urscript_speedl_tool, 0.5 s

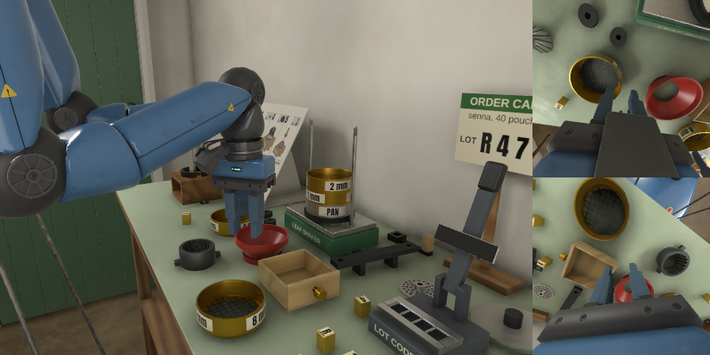R -40 252 598, 0 100 0, -93 0 37, 30. L -62 289 800, -1 100 0, 48 1 -88, 30. Base. Camera 361, 0 27 96, 100 2 0

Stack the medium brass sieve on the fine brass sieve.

speedl(in_tool([0.135, 0.038, 0.061, 0.00, 0.00, 0.75]), a=5) # right
rq_move(174) # right
speedl(in_tool([0.000, 0.000, 0.000, 0.00, 0.00, 0.00]), a=5) # left
rq_move(175) # left
set_base([0.000, 0.000, 0.000])
